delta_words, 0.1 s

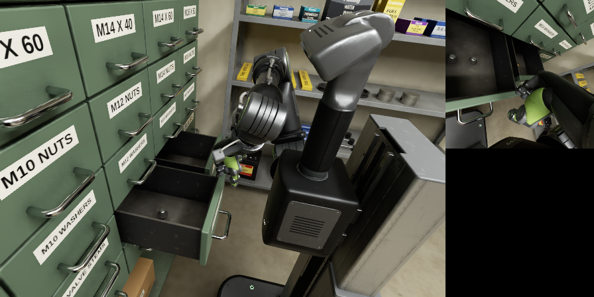R 46 367 435, 17 99 -5, -48 12 87, 34, tips 16 24 113, 25 73 114, 7 76 114, -12 46 63, -26 44 58. Camera 524, 5 56 83, 100 -9 0

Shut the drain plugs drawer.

R right 24 down 14 near 44 tipnear 1 ccw 3 tipright 4 open 1t500500500i500502500m500500500r500500500l500500500
